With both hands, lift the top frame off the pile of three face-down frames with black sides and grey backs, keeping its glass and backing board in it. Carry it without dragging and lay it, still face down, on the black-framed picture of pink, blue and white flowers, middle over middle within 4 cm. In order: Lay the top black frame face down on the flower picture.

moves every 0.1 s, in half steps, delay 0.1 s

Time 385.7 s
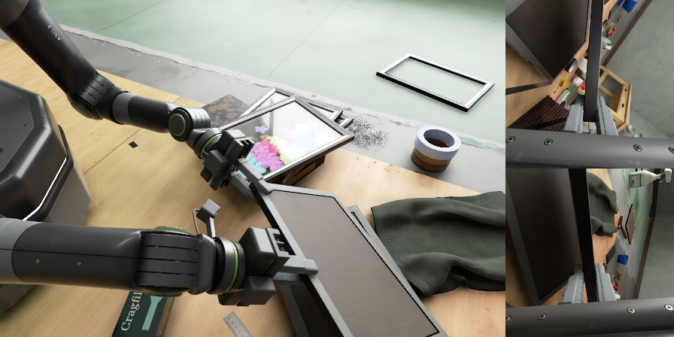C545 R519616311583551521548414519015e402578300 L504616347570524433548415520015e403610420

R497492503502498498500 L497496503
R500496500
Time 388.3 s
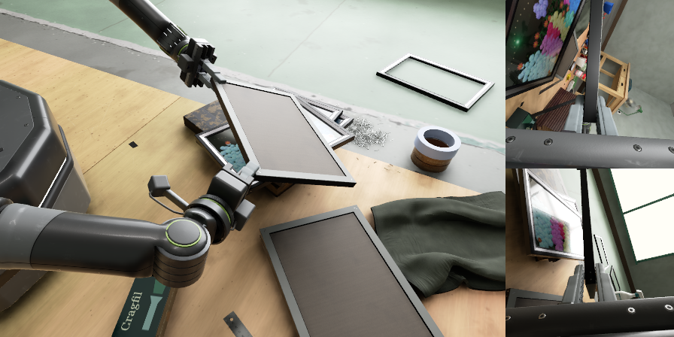C545 R497606355539524589535407509015e407570301 L479606425562516423537408510015e390552484

R494510511 L497510524
L499504512
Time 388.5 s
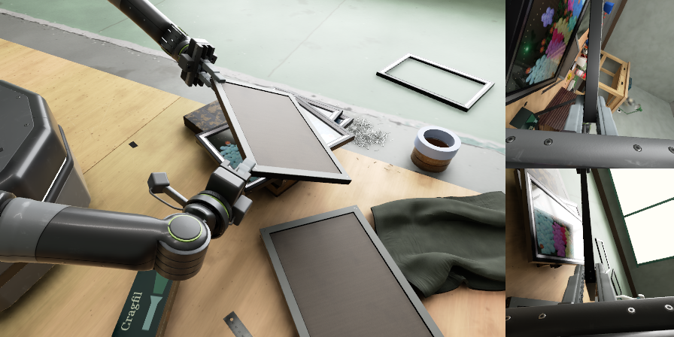C545 R496607358537523590536407509015e407569302 L478608428561516423537408510015e390553484

hold
hold
R501506494e497512497 L501506506
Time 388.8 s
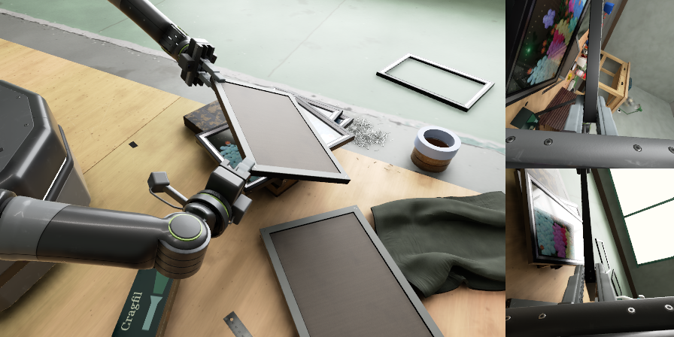C545 R496607358537523590536407509015e407569303 L478608428561516423537408510015e389553484

R501520494e497524497 L501520506e502512502
R502534492e498534498 L501534504e502526502
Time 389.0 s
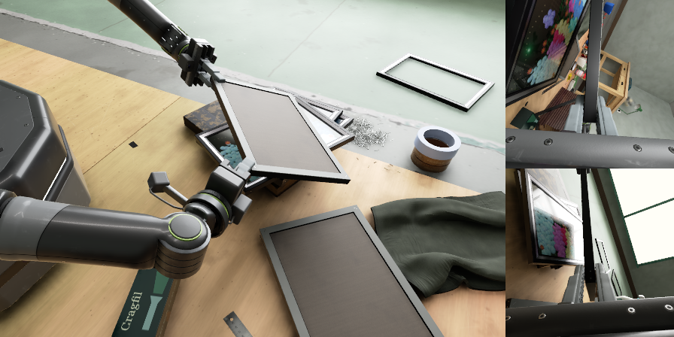C545 R496607358537523590536407509015e407569303 L478608428561516423537408510015e389553484

R502536492e499536496 L501538504e502530502
R502528492e498530498 L501528504e502522502
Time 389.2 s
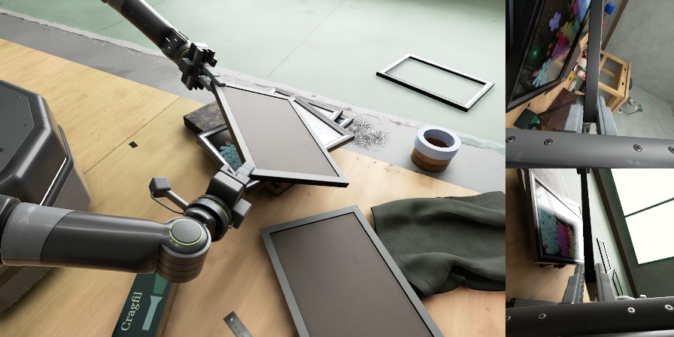C545 R495611358537523590536407509015e407573303 L478612428561516423537408510015e389557484

R501514494e500516498 L501514506e503506503
L501506506
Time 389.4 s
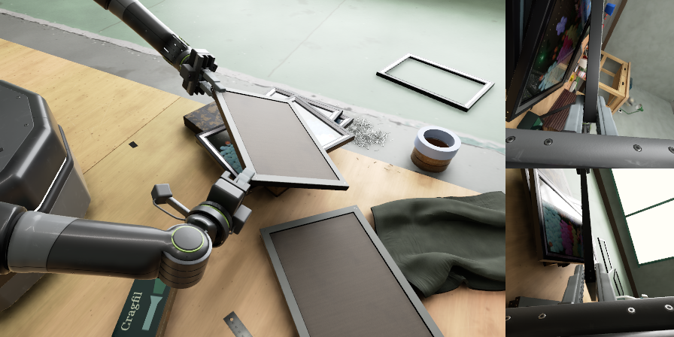C545 R496614358537523590535407509015e407576303 L478615428562515423535407510015e389561484

hold
hold
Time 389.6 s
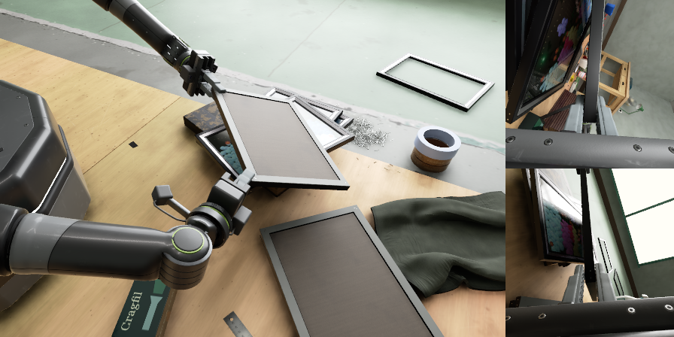C545 R496614358537523590535407509015e407577303 L478615428562515423535407510015e389561484

hold
R501504494500502500525
hold
